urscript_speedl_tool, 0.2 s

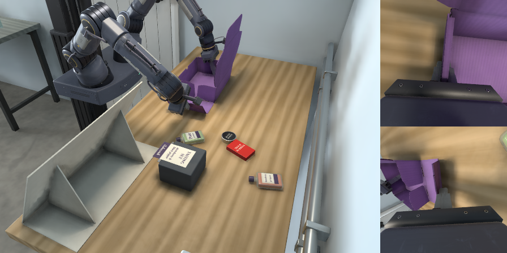R -14 640 931, 25 78 58, -30 63 -72, 0. L 128 669 1288, 29 95 -11, -37 0 -93, 10. Base. Camera 1459, 0 62 78, 100 0 0

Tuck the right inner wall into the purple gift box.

speedl(in_tool([0.005, 0.007, -0.001, -0.01, 0.00, 0.02]), a=5) # right
rq_move(243) # right
speedl(in_tool([0.010, -0.007, -0.028, 0.01, -0.11, 0.02]), a=5) # left
rq_move(234) # left
set_base([0.000, 0.000, 0.00])
